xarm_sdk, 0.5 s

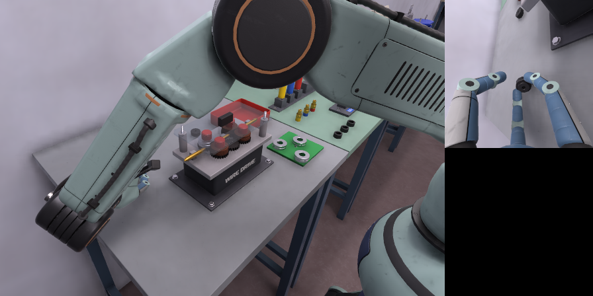R 541 269 44, 61 -65 -45, -30 33 -89, 34, tips 0 -33 147, 19 8 152, -20 7 152. Base. Camera 68 484 467, 54 -60 -59, -73 -68 3
arm.set_servo_cartesian([540.6, 269.3, 43.9, -116.6, 0.5, -136.8])
arm.set_gripper_position(202)
arm.move_thumb(0.0, -32.9, 146.7)
arm.move_index(19.1, 7.8, 152.0)
arm.move_middle(-19.7, 7.5, 151.6)
base.move(0.0, 0.0, 0.0)

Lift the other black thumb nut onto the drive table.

arm.set_servo_cartesian([538.7, 270.8, 39.6, -107.9, 0.8, -136.7])
arm.set_gripper_position(114)
arm.move_index(5.1, 4.3, 147.0)
arm.move_middle(-5.5, 5.5, 147.2)
base.move(-0.1, 0.1, 0.0)
